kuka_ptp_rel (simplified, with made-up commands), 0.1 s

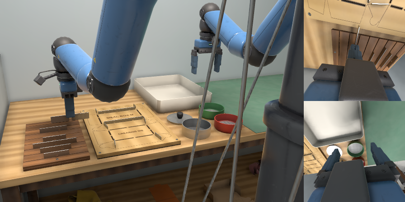R joints 0 32 80 0 -113 1, 613 -211 152, 0 0 -100, 0 -100 0, 94. L joints 14 21 80 0 -101 -103, 551 338 53, 0 1 -100, -100 -2 0, 1. Torso joints 704. Base. Camera -406 377 446, 88 -31 -35, -33 -94 1

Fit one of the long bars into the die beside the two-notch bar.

L: PTP_REL {A1 -2.67, A2 -1.83, A3 2.63, A4 0.00, A5 -0.81, A6 2.67}
L: GRIP(0.1)
